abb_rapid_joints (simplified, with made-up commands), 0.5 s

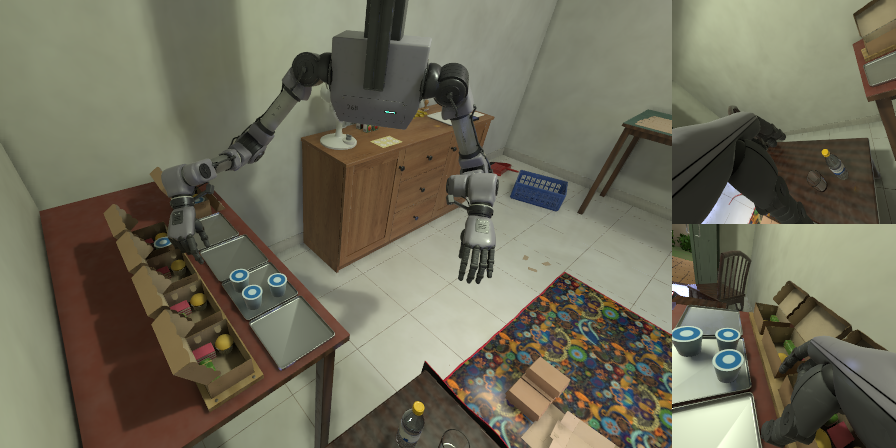R joints 11 36 92 59 -67 -9, 530 -398 903, -3 29 -96, 97 24 4, 44, tips 15 6 124, 24 86 126, 5 43 74, -11 40 66, -27 38 59. L joints -16 28 133 13 -67 20, 420 340 956, 18 0 -98, -98 0 -18, 96, tips 15 12 123, 26 -105 124, 5 -106 125, -16 -106 122, -40 -102 103. Torso joints 503. Base. Camera 1175 147 1583, -79 -18 -59, -25 97 5
T_ROB_R: MoveAbsJ [11.4,35.9,92.4,59.1,-67.4,-9.4], v10, fine, tool0;
T_ROB_R: g_MoveTo 44.1;
T_ROB_R: Set_thumb [14.7,5.8,124.2];
T_ROB_R: Set_index [24.1,86.5,125.9];
T_ROB_R: Set_middle [5.0,43.3,73.9];
T_ROB_R: Set_ring [-11.3,40.0,65.8];
T_ROB_R: Set_little [-27.0,37.5,59.3];
T_ROB_L: MoveAbsJ [-16.3,27.6,132.7,12.7,-67.2,20.1], v10, fine, tool0;
T_ROB_L: g_MoveTo 96.0;
T_ROB_L: Set_thumb [15.0,12.0,123.1];
T_ROB_L: Set_index [25.9,-105.4,124.4];
T_ROB_L: Set_middle [5.0,-106.2,125.3];
T_ROB_L: Set_ring [-16.1,-106.3,121.7];
T_ROB_L: Set_little [-39.7,-102.0,103.2];
Set_torso [502.9];
Set_base [0.0,0.0,0.0];

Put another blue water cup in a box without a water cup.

T_ROB_R: MoveAbsJ [12.7,18.6,96.2,41.0,-72.1,-6.6], v300, fine, tool0;
T_ROB_R: g_MoveTo 44.2;
T_ROB_R: Set_thumb [14.8,5.5,124.2];
T_ROB_R: Set_index [23.7,86.7,125.9];
T_ROB_R: Set_middle [5.0,43.3,73.5];
T_ROB_R: Set_ring [-11.4,40.2,66.0];
T_ROB_R: Set_little [-27.2,37.3,58.6];
T_ROB_L: MoveAbsJ [-16.2,27.5,132.7,12.7,-67.2,20.0], v10, fine, tool0;
